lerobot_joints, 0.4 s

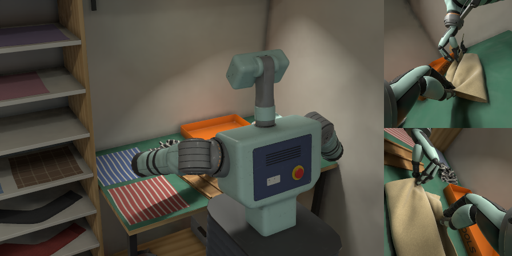R joints 24 50 -13 114 78 -77 20, 498 -246 60, 6 5 -100, 81 59 8, 0, tips 13 33 105, 19 41 105, 4 37 105. L joints 67 28 -74 94 42 -32 61, 469 -130 39, -3 -45 -89, -64 70 -33, 0, tips 12 -34 105, 18 -41 105, 4 -39 106. Torso joints 198. Base. Camera -899 811 1013, 78 -44 -44, -49 -87 2
{"right_j1.pos": 24.0, "right_j2.pos": 50.5, "right_j3.pos": -12.6, "right_j4.pos": 113.8, "right_j5.pos": 78.0, "right_j6.pos": -77.3, "right_j7.pos": 20.0, "right_grip.pos": 0, "right_thumb_x.pos": 13.5, "right_thumb_y.pos": 32.5, "right_thumb_z.pos": 104.8, "right_index_x.pos": 18.7, "right_index_y.pos": 41.1, "right_index_z.pos": 105.2, "right_middle_x.pos": 4.3, "right_middle_y.pos": 36.8, "right_middle_z.pos": 104.5, "left_j1.pos": 66.7, "left_j2.pos": 27.8, "left_j3.pos": -73.8, "left_j4.pos": 94.5, "left_j5.pos": 42.0, "left_j6.pos": -32.3, "left_j7.pos": 60.7, "left_grip.pos": 0, "left_thumb_x.pos": 11.8, "left_thumb_y.pos": -33.7, "left_thumb_z.pos": 104.9, "left_index_x.pos": 18.0, "left_index_y.pos": -41.2, "left_index_z.pos": 105.2, "left_middle_x.pos": 3.8, "left_middle_y.pos": -39.1, "left_middle_z.pos": 105.8, "t1.pos": 197.8, "forward.pos": 0.0, "left.pos": 0.0, "turn_left.pos": 0.0}

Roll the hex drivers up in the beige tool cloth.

{"right_j1.pos": 17.4, "right_j2.pos": 48.6, "right_j3.pos": -8.9, "right_j4.pos": 120.0, "right_j5.pos": 69.8, "right_j6.pos": -72.7, "right_j7.pos": 23.8, "right_grip.pos": 0, "right_thumb_x.pos": 16.0, "right_thumb_y.pos": 59.8, "right_thumb_z.pos": 91.2, "right_index_x.pos": 14.9, "right_index_y.pos": 22.8, "right_index_z.pos": 95.4, "right_middle_x.pos": 4.1, "right_middle_y.pos": 28.7, "right_middle_z.pos": 99.5, "left_j1.pos": 66.7, "left_j2.pos": 27.8, "left_j3.pos": -73.8, "left_j4.pos": 94.4, "left_j5.pos": 42.0, "left_j6.pos": -32.3, "left_j7.pos": 60.7, "left_grip.pos": 0, "left_thumb_x.pos": 15.9, "left_thumb_y.pos": -62.8, "left_thumb_z.pos": 90.3, "left_index_x.pos": 15.3, "left_index_y.pos": -21.9, "left_index_z.pos": 95.2, "left_middle_x.pos": 4.2, "left_middle_y.pos": -29.3, "left_middle_z.pos": 99.9, "t1.pos": 197.8, "forward.pos": 0.0, "left.pos": 0.0, "turn_left.pos": 0.0}
